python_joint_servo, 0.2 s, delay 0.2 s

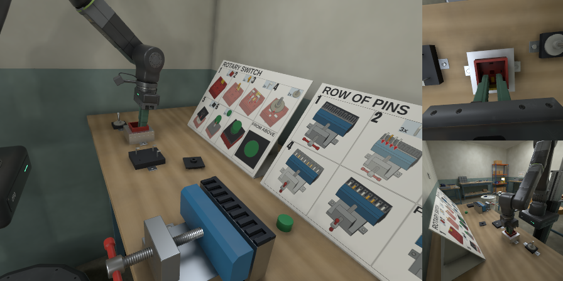R joints -23 43 90 3 55 -164, 500 128 48, -14 -1 -99, -9 100 0, 13. Torso joints 484. Camera 372 -630 351, 43 80 -42, 90 -44 8
arm.servo_j([-0.402, 0.748, 1.569, 0.056, 0.960, -2.861])
arm.gripper.move(0.013)
torso.move(0.484)

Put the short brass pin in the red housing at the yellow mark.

arm.servo_j([-0.399, 0.716, 1.564, 0.057, 0.996, -2.845])
